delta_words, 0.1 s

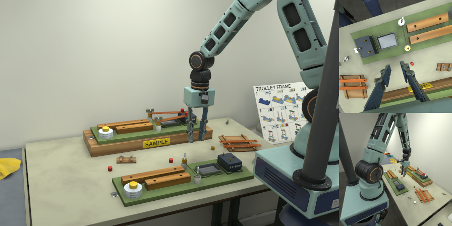R 120 505 1130, 0 100 0, -92 0 -40, 34. Base. Camera 627, 1 35 94, 100 -4 0

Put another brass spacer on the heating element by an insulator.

R right 26 down 12 away 40 tipaway 0
